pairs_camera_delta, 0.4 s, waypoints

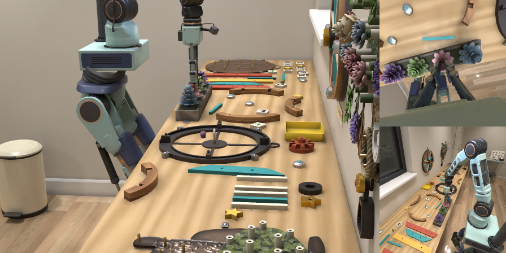R 15 -179 2133, 3 96 29, -14 29 -95, 16. Base. Camera 1368, -3 -96 -29

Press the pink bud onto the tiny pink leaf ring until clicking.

position x=+0 y=+0 z=+0 rotation rx=+0.0 ry=+0.0 rz=+0.1 grip=+14 | base forward=+0 left=+0 turn_left=+0.0
